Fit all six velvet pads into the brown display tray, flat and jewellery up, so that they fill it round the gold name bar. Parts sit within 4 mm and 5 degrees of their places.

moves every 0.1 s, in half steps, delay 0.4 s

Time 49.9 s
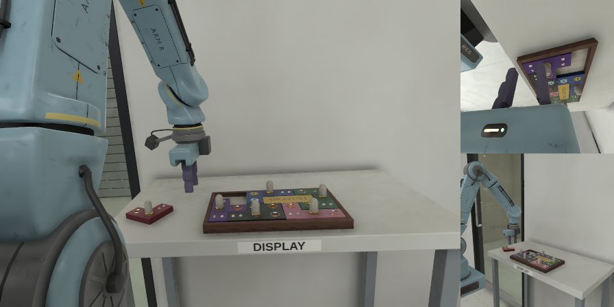C513 R475553393500600500510500599033e462444337

R460520506
R482522505
R496516502
R500510500
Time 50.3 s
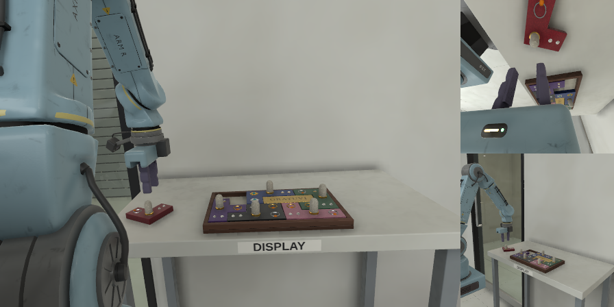C513 R453554397500600500508500600033e454445340

hold
hold
hold
R506500506
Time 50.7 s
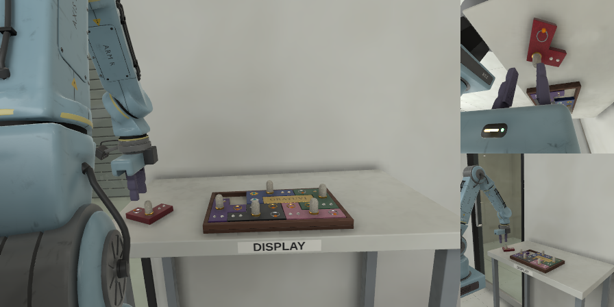C513 R447557398501600500508500600033e451447343

R514504511
R518516513
R516528511
R508534504
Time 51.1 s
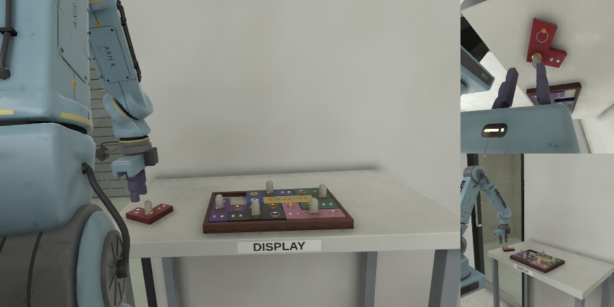C513 R447558399500600500507500600033e451447343

R502534496
R500524494
R500516496500500500478
R500510496
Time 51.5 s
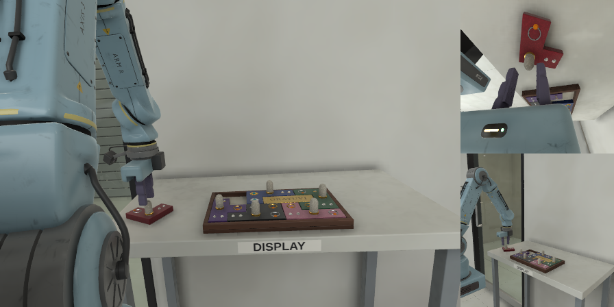C513 R451562401500600500507500600033e452449347

R500506498
R500502500
hold
hold
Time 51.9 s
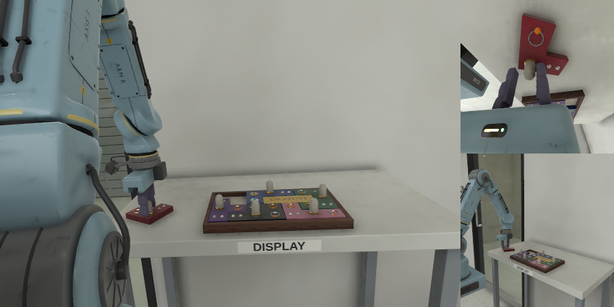C513 R451567400500600500508500600029e451451351

hold
R500500500500500500490
hold
hold
R500488500
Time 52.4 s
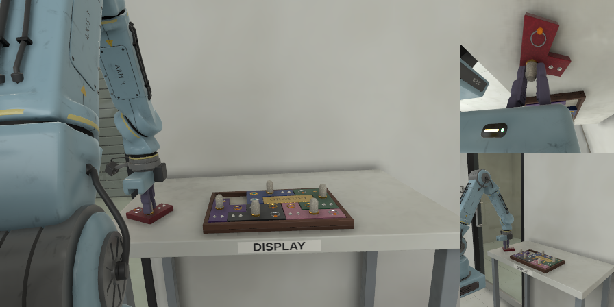C513 R451568400500600500507500600016e451451351

R500472500500498500500
R504448502500488500500
R512432504500474500500
R532432509500452500500
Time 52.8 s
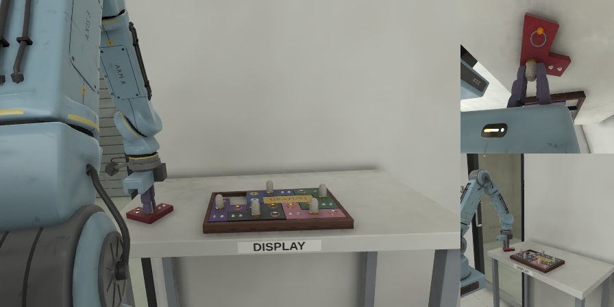C513 R451568400500600500508500600015e451451351

R550444514500432500500
R563460518500424500500
R571478521500422500500e548502502
R579492523500420500500
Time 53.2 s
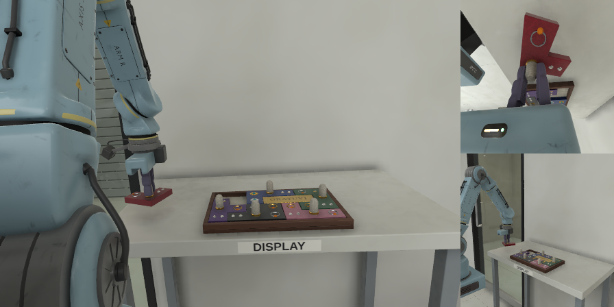C513 R452556400500600500493500600015e453447344

R583498525500420500500
R581500523500420500500
R581500523502418500500
R581502523502418500500
